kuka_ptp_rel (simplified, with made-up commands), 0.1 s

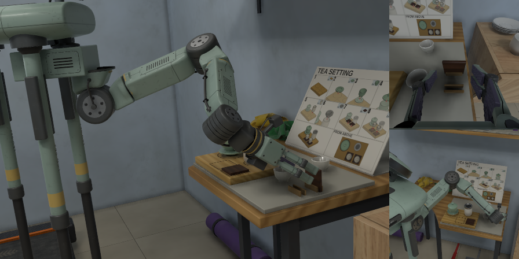R joints -1 112 112 103 -61 -93 56, 765 -285 73, 75 30 -59, 37 -93 0, 74. Torso joints 619. Base. Camera 533 -1288 426, -2 97 -22, 100 0 -9

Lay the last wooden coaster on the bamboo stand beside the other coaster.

PTP_REL {A1 -0.15, A2 -0.64, A3 0.49, A4 -0.78, A5 0.75, A6 0.69, A7 0.38}
